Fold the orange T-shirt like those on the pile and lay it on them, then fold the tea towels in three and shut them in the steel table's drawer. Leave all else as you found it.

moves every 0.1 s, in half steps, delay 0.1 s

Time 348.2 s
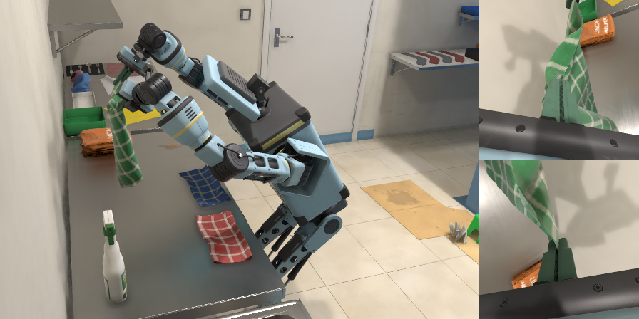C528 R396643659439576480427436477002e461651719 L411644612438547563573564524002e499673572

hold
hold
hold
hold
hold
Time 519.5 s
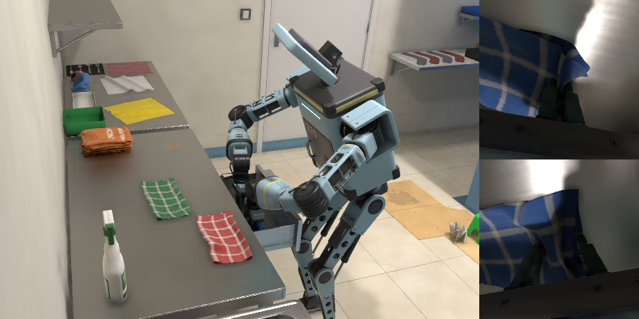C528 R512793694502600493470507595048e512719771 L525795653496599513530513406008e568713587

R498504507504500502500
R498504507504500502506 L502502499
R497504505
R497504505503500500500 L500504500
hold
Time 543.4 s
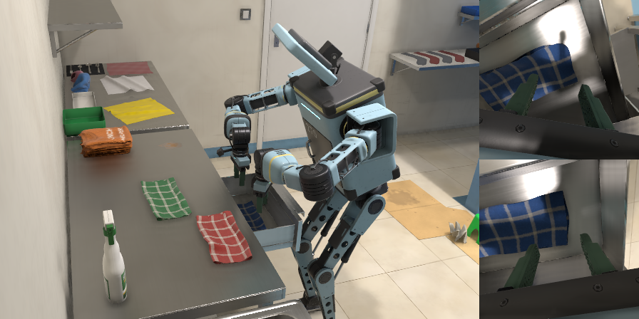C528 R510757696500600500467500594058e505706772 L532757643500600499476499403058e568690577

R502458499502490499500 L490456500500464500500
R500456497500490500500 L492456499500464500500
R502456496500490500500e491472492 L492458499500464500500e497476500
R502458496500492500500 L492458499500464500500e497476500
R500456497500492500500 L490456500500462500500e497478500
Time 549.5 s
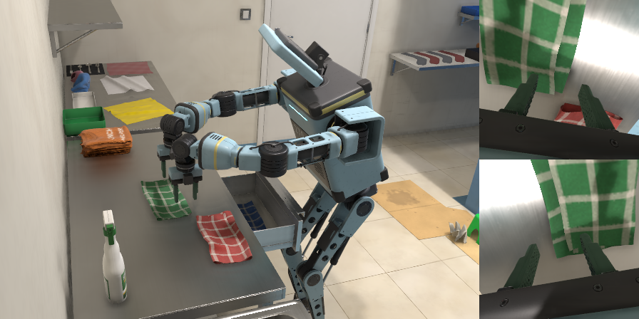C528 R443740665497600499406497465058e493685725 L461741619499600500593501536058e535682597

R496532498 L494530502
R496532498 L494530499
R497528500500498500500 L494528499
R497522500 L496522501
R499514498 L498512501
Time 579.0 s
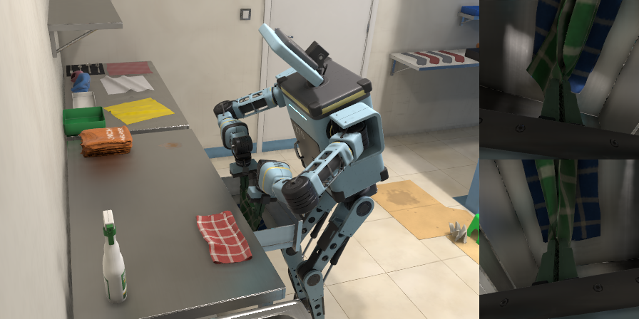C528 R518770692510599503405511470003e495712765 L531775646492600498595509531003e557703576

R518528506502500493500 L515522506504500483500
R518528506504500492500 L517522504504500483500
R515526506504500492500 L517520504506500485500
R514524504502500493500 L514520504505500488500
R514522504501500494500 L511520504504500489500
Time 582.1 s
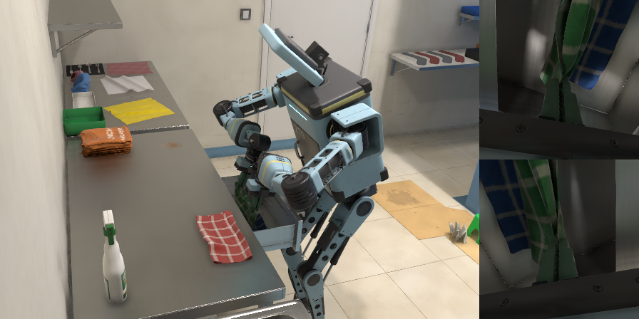C528 R509764689461591488413459472003e493710762 L524765644476597492592525530003e556697575

R476482493492500525500 L478482492494500518500
R476484493493500524500 L476482493494500515500
R478490492492500522500 L478488492496500514500
R481496492492500519500 L482494494496500514500
R482500494492500519500 L483498496496500514500
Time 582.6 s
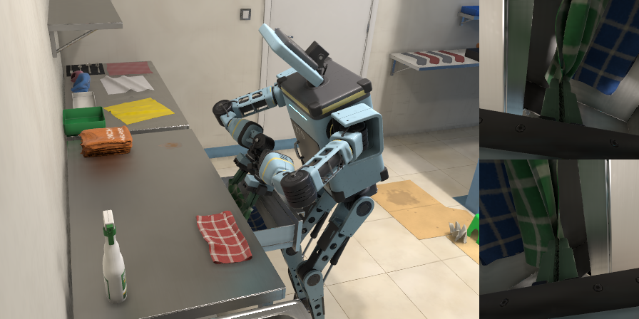C528 R503760687442580482424440476003e493710761 L518761642462592488587540528003e555696575

R481500495494500521500 L483498496496500514500
R482500494495500519500e498500488 L482498494496500514500
R484500493494500518500e498498488 L483498496496500514500
R489500496496500511500 L489498496
hold
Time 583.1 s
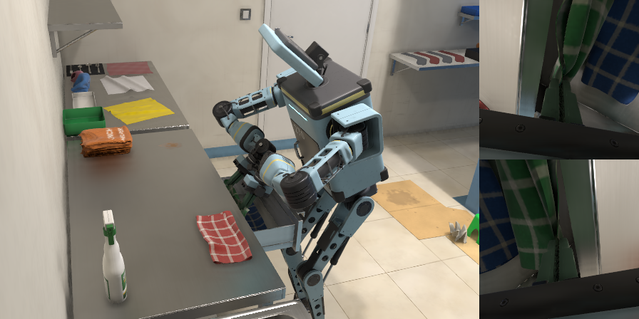C528 R498760686430568478436426479003e493710760 L514761640451586485582551526003e555697575

L500500500498500501500
L500500500
hold
hold
hold
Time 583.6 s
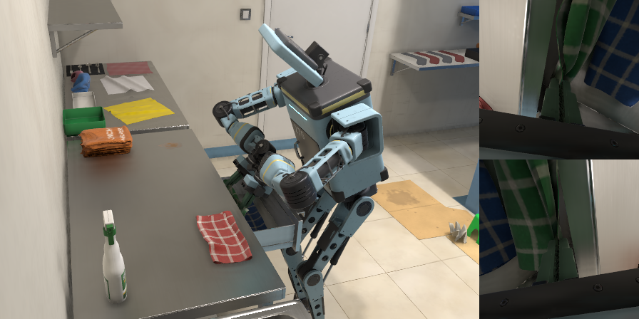C528 R498760686430567477436426479003e493710760 L514761640451586484582552526003e555697575

hold
hold
hold
hold
hold
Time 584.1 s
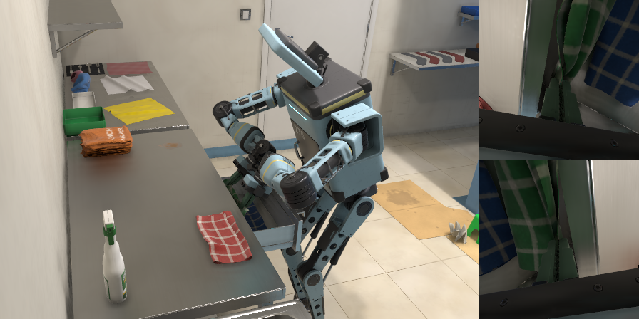C528 R498760686430567477436426479003e493710760 L514761640451586484582552526003e555697575

hold
R500510500 L503510500
R500520500 L503520500502500499500
R503524500 L503524500
R503524500498502501500 L504524502500500497500
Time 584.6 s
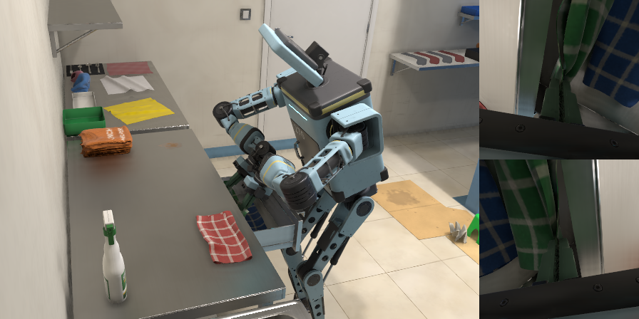C528 R498763686430568478436426479003e494712760 L514763640451586484582551526003e555699575

R500524500 L504524502e498506504
R503524500 L504522502502500499500e500504503
R510518502502500499500 L510516502502500496500e500506500
R517512504502500496500 L518512506504500492500
R519508508501500494500 L519508508504500489500
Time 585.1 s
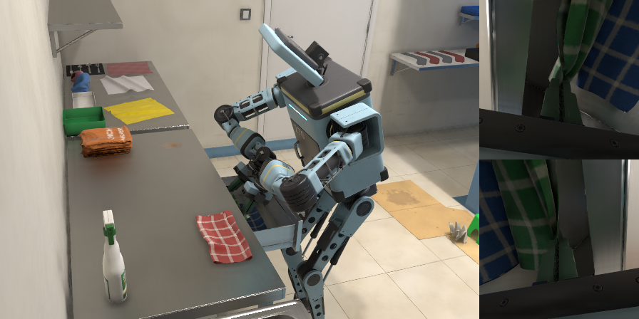C528 R499769686430568478435427480003e495715759 L516769641455588485584548527003e555701576

R519508508501500494500 L519508508504500489500
R519510508503500495500 L519510508502500490500
R521510506503500495500 L521510506502500490500
R521510506504500486500 L521512506504500486500
R521514506506500479500e499494506 L521514506506500485500
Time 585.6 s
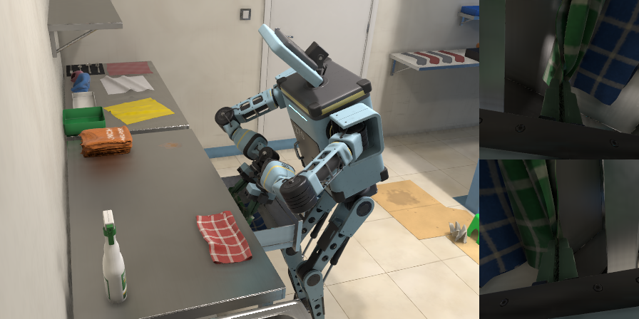C528 R505771688434573480431431478003e496717760 L521771643464592488588538528003e556702576

R521514506508500478500 L519514505506500485500
R521514506507500476500 L521514506504500483500
R522514508508500475500 L521516506504500483500
R522514508508500475500 L522516508506500482500
R522516508508500475500 L521516506506500482500
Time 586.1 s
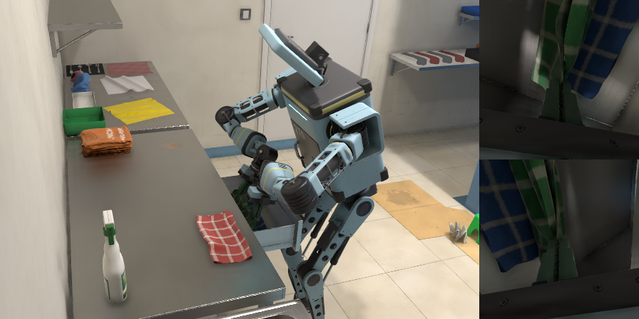C528 R511775690452586485418449474003e497717762 L527775645478597493593524530003e557703576

R522518508510500471500 L519518505506500482500
R521518506510500471500 L518520506506500482500
R521520506509500470500 L518520506506500482500
R522518508509500470500e497496505 L519518505506500482500
R522516508510500471500 L521518506506502482500
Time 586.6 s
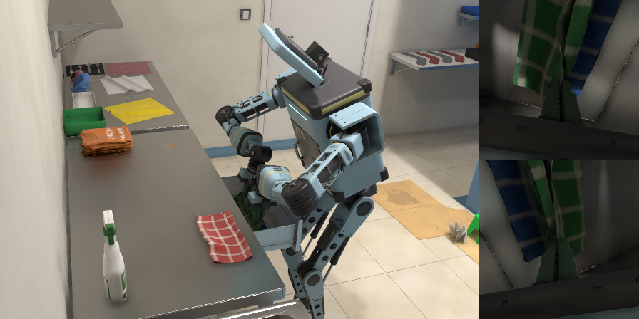C528 R517780692476597493408475471003e497717764 L532780646494600498595506531003e557705576

R518516506510500474500 L515518506504500483500e495502504
R515516506508500475500 L512514505504500486500
R515514506508500475500 L511514504504500486500
R515514506508500475500 L513516503504500486500
R514514504508500475500 L513516503504500486500
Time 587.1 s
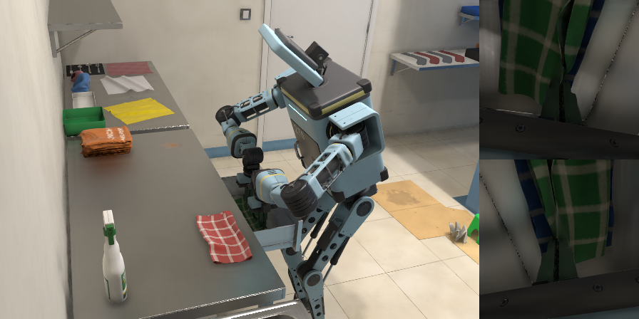C528 R521784693500600501405500470003e497718764 L536785648508600503595491530003e557707577

R514512504506500479500 L511514504505500488500
R510506502504500486500 L505508503
L503502500500500497500
hold
hold
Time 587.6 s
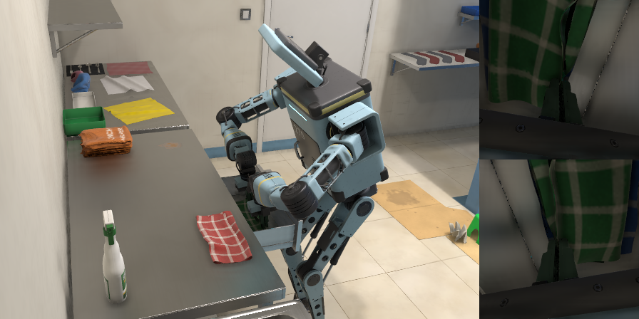C528 R524786694513599505406514470003e498719764 L538787648515599505594484530003e557708578

hold
R503506503500498497500 L501506502
R505512503502498496500 L504510502500500497500
R505514503502500493500 L507512502501500494500
R507512502502500493500 L504510502502500496500
R504508502 L504508502
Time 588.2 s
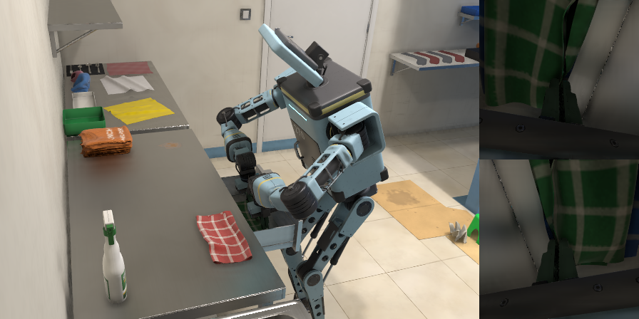C528 R525788695517598506406518470003e498720764 L539789649518598505594482530003e557709579

hold
L500500500
hold
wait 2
R500500500500500500522 L502500499499500498522
R500498500500500497500 L502498499
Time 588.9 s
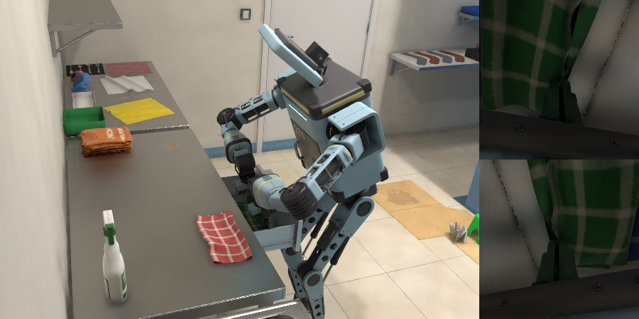C528 R525789695517598506406518470008e498720764 L539790649518598506594481530005e557710579

hold
R500496500500500500528 L501496502500500500531
R503496500500500500500 L503494500
R503494500 L501494502
R500494500 L500494500
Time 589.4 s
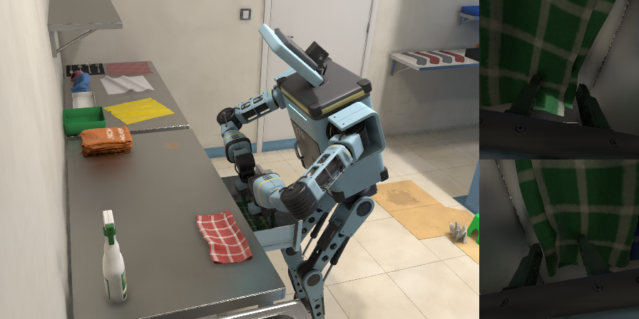C528 R526788695519598506407520470050e498720764 L540789649518598505593481530050e557709579

R500490500 L500492500
R500482500498500501500 L500484500
R500476500498500504500 L500474500500500503500
R500472500499500506500 L500470500499500506500
R500470500 L500470500499500506500
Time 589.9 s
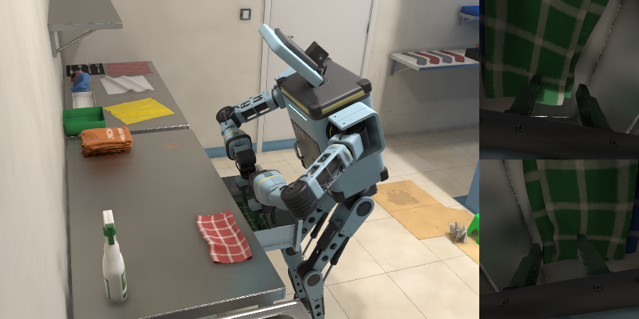C528 R525782695516599505406517470050e497718765 L540783649516599505594483530050e557707577

R499470498498500504500 L499472498498500504500
R497470500498500504508 L499470498498500504508
R490460498498500507500e487474497 L492458496498500507500
R482448494498500510500 L482448494496500511500
R478444492496500511500 L478444492496500511500
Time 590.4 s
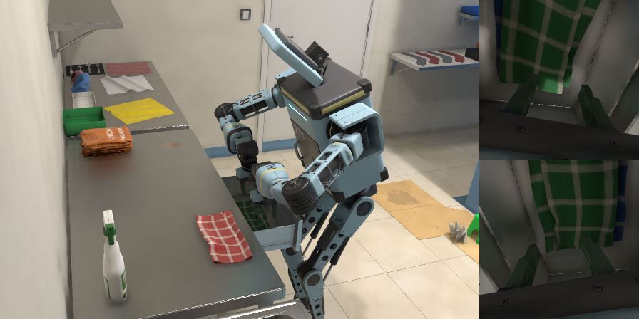C528 R523772694510599503405511470058e494712764 L538773648510599503595490530058e556701575

R476444493496500511500 L479444494496500511500e491462495
R476444493497500513500 L479444494496500511500
R478446492497500513500 L479446494496500511500
R486466496 L489468496
L496488498
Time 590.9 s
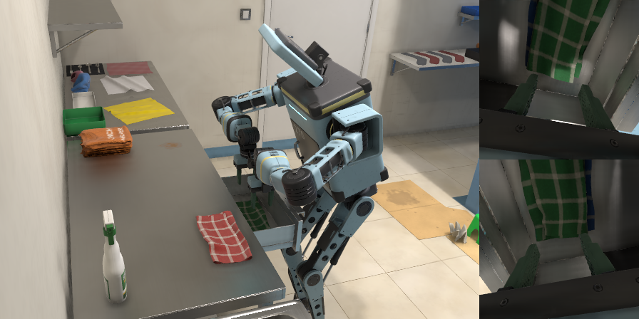C528 R518758692500600500405500469058e491704764 L533759646500600500595500531058e555693574

hold
hold
R494472492 L493474495
R487446487 L487446490
R483434486498500501500 L483434486498502501500
R484436487 L486436486
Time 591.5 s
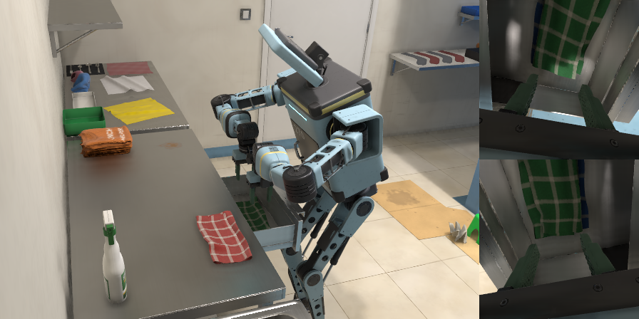C528 R516750691500600500405500469058e490700762 L530752645500600500595500531058e555687572

R484436487 L486436486
R482440484 L482440484e505458491
R472456472e491466476 L470456473
R459472459 L457470460
R454482453 L454480453
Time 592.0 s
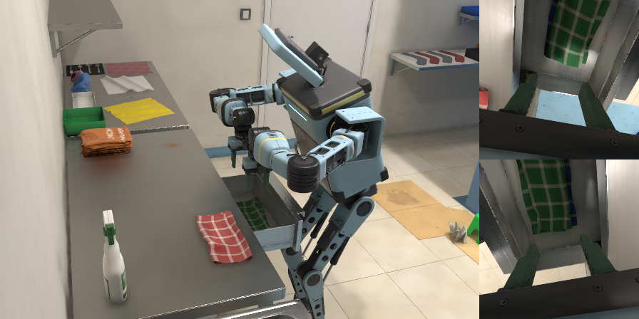C528 R510736685500600500405500469058e487691756 L524737639500600500595500530058e558679570

R452482451 L451482452
R452480451 L451482452
R449482451 L449482451
R445492449 L445490449
R439500444500500503500 L439500444
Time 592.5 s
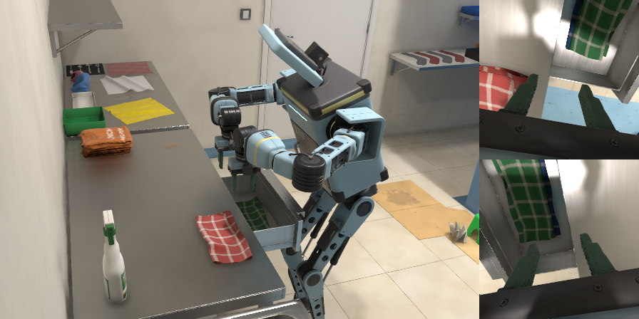C528 R494731670500600500405500469058e488687745 L509732624500600500595500530058e560677568

R437504443 L436504444500500503500
R437504443498500504500 L436504444e494496505
R437504443 L437502445
R440504446498500504500 L440502449
R463504468 L465504467
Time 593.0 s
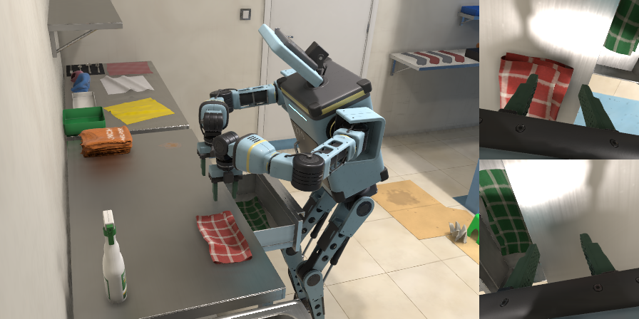C528 R479732656499600500405499469058e491685730 L493733611499600500595501530058e558677570

R488502489 L487502487
hold
hold
hold
hold
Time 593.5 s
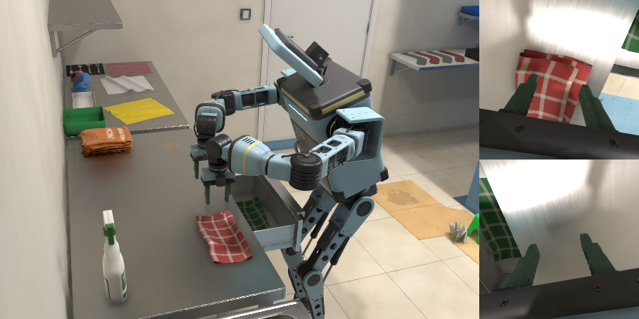C528 R476732654497600499405497469058e491685729 L490733608499600499595501530058e557677570

R499500498
R499500498
hold
hold
B500501500
B499505500
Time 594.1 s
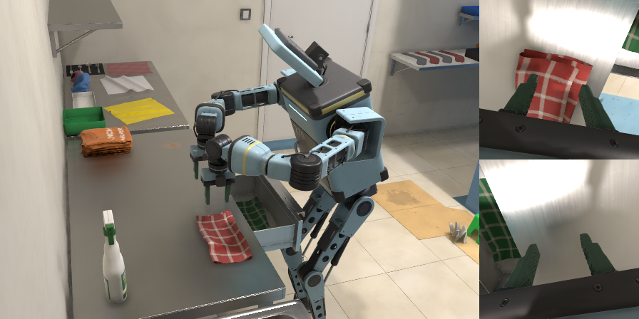C528 R476732653497600499405497469058e491685728 L490733608499600499595501530058e558677570

B498510500
B497516500
B496520500
B495525500
B494528500
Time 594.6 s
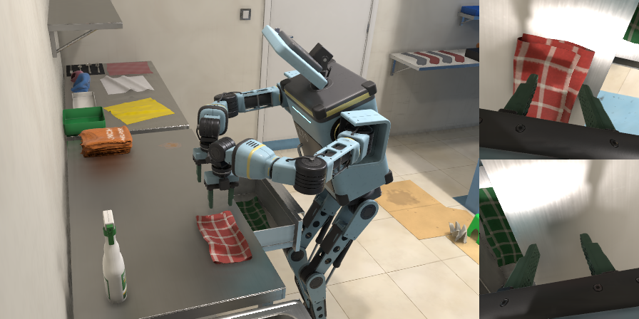C528 R480732645497600499405497469058e496685720 L495733600499600499595501530058e562677562

B493531500
L502500499 B493534500
B493536500
B493537500
B493536500
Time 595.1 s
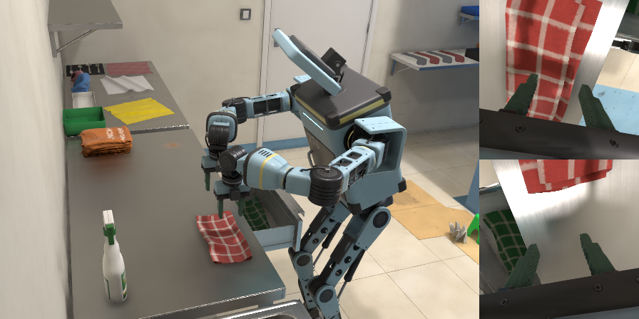C528 R489732629497600499405497469058e505685704 L504733583499600499595501530058e571677545

B493535500
B493534500
B493532500
B494528500
B495525500
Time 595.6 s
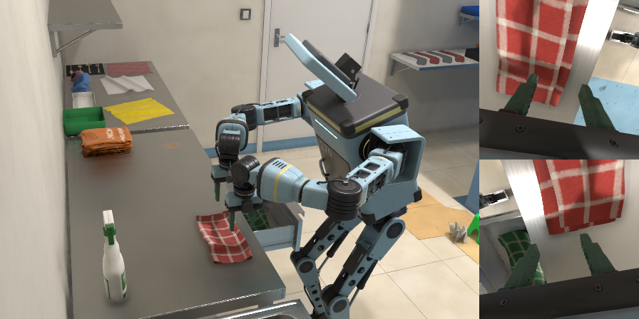C528 R499732612497600499405497469058e514685688 L513733567499600500595501530058e580677529

B496521500
B497516500
B498510500
B499505500
hold
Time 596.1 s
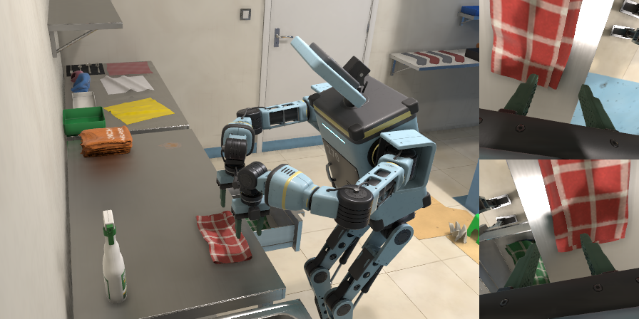C528 R502732606497600499405497469058e518685681 L517733560499600500595501530058e584677522

hold
hold
hold
R500502500 L500502500
R497512500 L498512501
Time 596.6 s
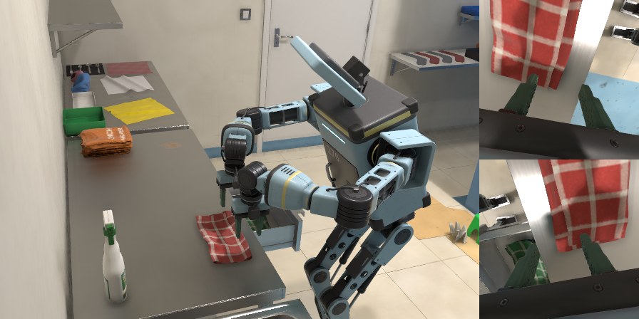C528 R502732606497600499405497469058e518685681 L517733560499600499595501530058e584677522

R496526501 L497526500
R494536499 L494536499
R494540499 L494538499
R494540499 L494540499
R494540499 L494540499500498500500
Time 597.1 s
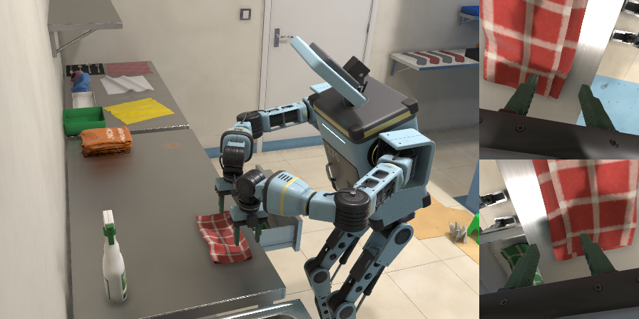C528 R501741606497600499405497469058e519690681 L516742560499600499595501530058e583682523

R494536499 L496536501
R496530501 L497530500
R497518500 L498518501
hold
hold
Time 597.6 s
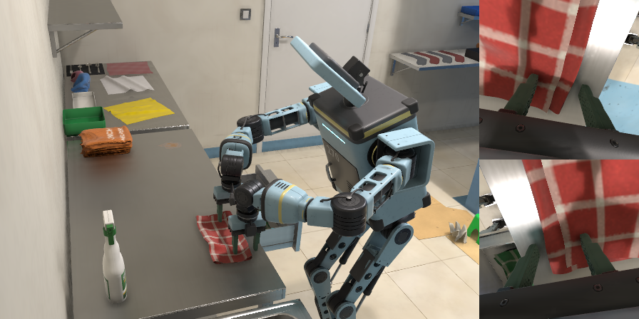C528 R500748606497600499405497469058e519693680 L515749560499600499595501531058e582685524

hold
hold
hold
R500498503
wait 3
R500502500 L500502500
R500504500 L500504500
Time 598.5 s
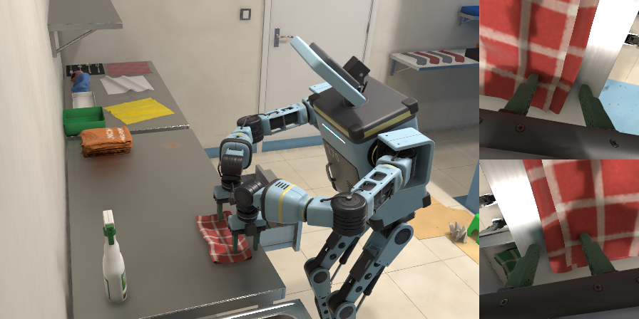C528 R500747606497600499405497469058e519693681 L515749560499600499595501531058e582685524

R500506500 L500506500
R500508500 L500508500
R500508500 L500508500
R500508500 L500508500
L500510500
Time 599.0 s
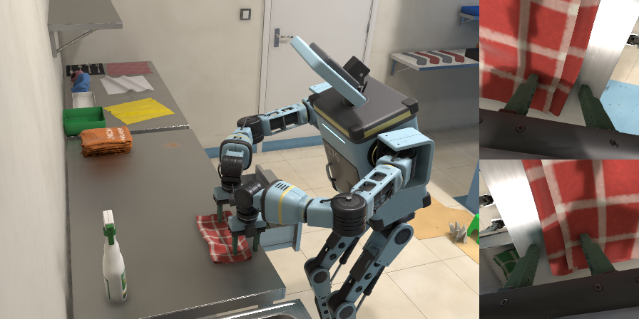C528 R500749606497600499405497469058e519694681 L515750560499600499595501531058e582685524

R500508500 L500508500502500499500
R500508500502500499492 L499508498502500499492
R496508498 L496508498
R493508498500500497489 L495508497502500499488
R493508498 L495508497
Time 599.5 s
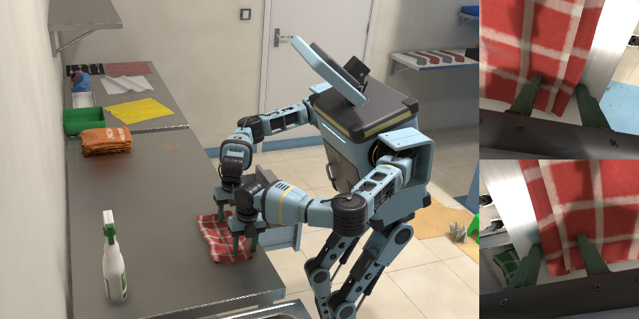C528 R499749606497600499405496469044e520694680 L514750560498600499595502531045e582685524

R494506499502500499490 L495508497500500497490
R492508499502500499490 L493508498500500497490
R493508498502500499494 L495508497500500497493
R492506499 L495508497
R492508499500500500491 L495508497502500499492
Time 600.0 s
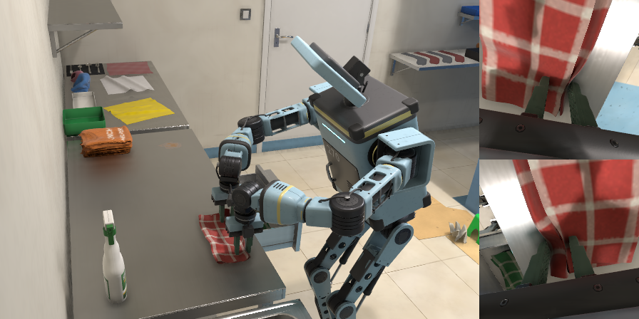C528 R498749605497600499405497469028e520693679 L513750560499600500595501531028e581686525

R490508498 L492508496
R493506498500500497493 L492508496500500500491
R490506498 L493508495
R492508499502500499494 L495508497499500498495
R492508499 L493508495
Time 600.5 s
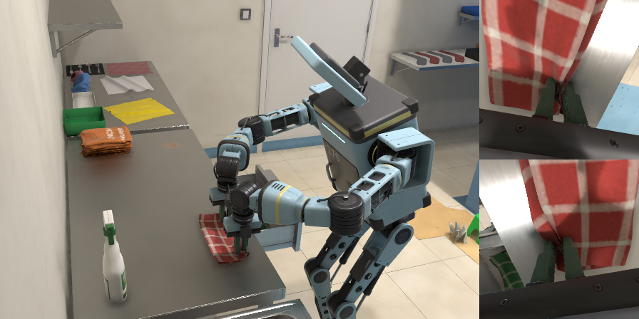C528 R496748605498600499405497469007e520693678 L511750559498600500595502531008e580686526

R490508500 L493508495
R489508499 L492508494
hold
R494506502
hold
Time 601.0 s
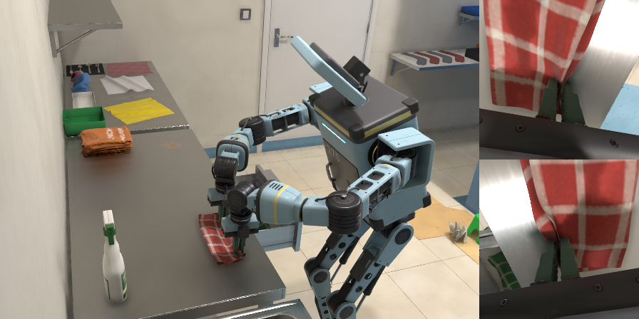C528 R495748604498600499405498469006e521693677 L509750559499600500595501530008e579686527

R496508501
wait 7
R497506503 L500506497
R501498504500500503500 L503498497500500500500
R504488505 L507488499500500503500
R505480506499502506495 L508480501498500504500
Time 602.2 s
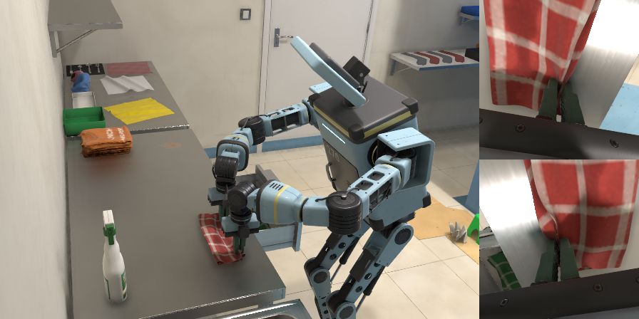C528 R495747604497600499405496469005e520693678 L510749559498600500595502530006e580685526

R508476504 L510478502497500505495
R510478502500500503500 L510478502498500504500
R509478505500500503500 L511478501498500504500
R515480509498500504500 L515480506498498504500
R522480511498500504500 L522480511498500504500
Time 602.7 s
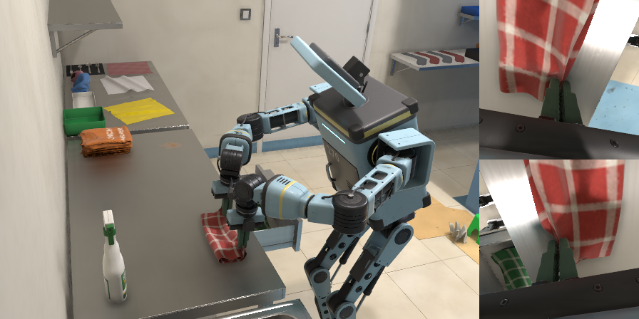C528 R499741606492600497405492470004e518690681 L514742560493600498595508531003e583682523

R524478511500500503500 L526478510500500503500
R524478511500500503500 L526478510500500503500
R524480511500500503500 L524480511500500503500
R524480511500500503500 L524480511500500503500
R524480511500500503500 L524480511497500503500
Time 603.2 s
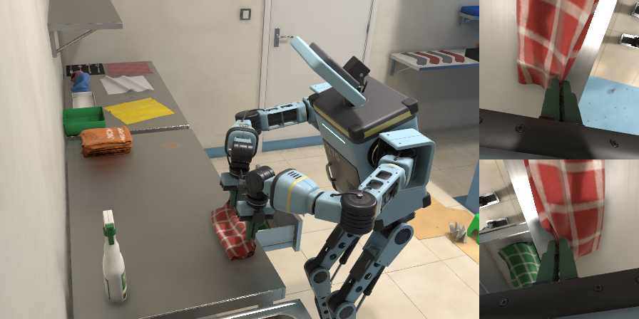C528 R505735609489599497405489470004e517689686 L520737563490599497595510530003e588680520

R526480513500500503500 L525480508497500503500
R524480511500500503500 L523480509500500503500
R522480511500500503500 L522480511500500503500
R514488507500500503500e498488507 L515488506
hold
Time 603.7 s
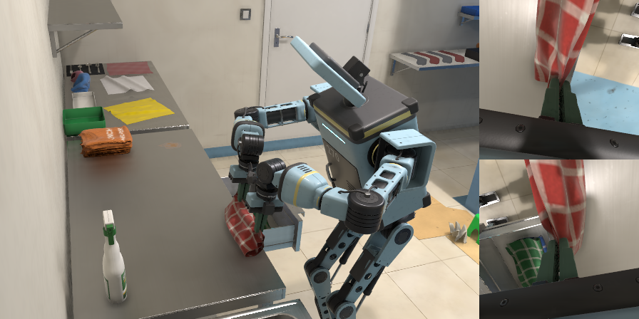C528 R511730611487599496406486470004e516687689 L526731565487599496594513530003e591678518

hold
hold
hold
hold
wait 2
R513496513 L512494511
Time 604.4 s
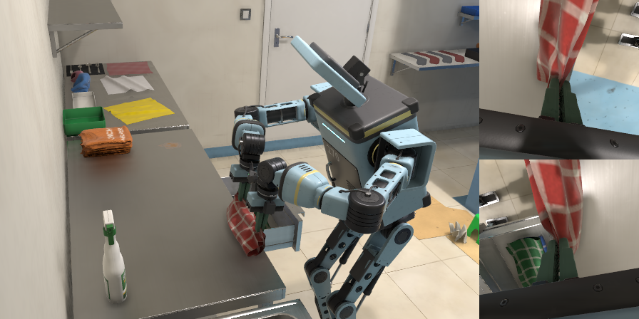C528 R511730611487599496406486470004e516686689 L526732565488599496594513530003e591678518

R525490524502500499500 L523490525
R527486530 L528486531
R527486530502500496500 L527486530500500497500
R528488528 L526486528
R527490527e494482521 L526488528500500497500
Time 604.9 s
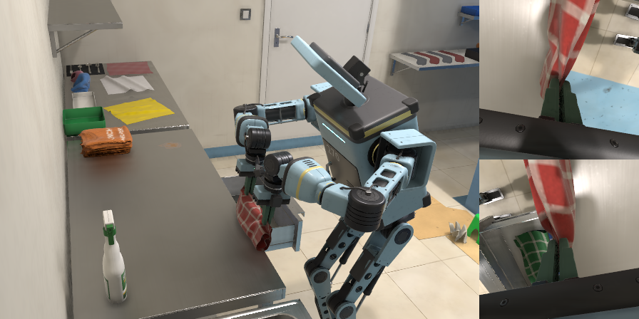C528 R518727618488599496405488470004e515686694 L532728573489599496595512530003e590676518

R528488528503500497500e493468524 L528488528e494488502
R527488530502500496500e495476525 L527488530502500499500
R521494535 L520494538502500499500
R513502544 L516502544500500497500
R511504548500498497500 L514504548500500497500
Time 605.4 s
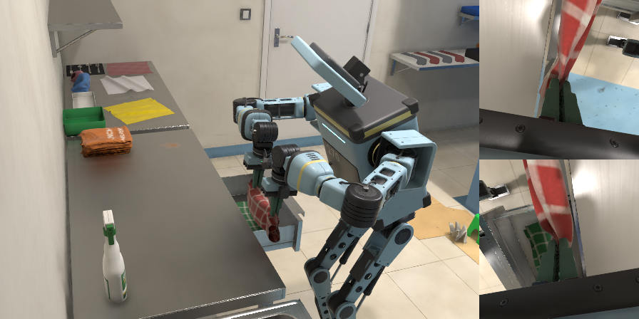C528 R524725629490599497405490470004e513682703 L539726584491599497595510530003e587674521

R512502550 L512504550
R512504550502500499500 L512504547
R511504545 L513504544502500499500
R507502528502500499500 L507502528
hold
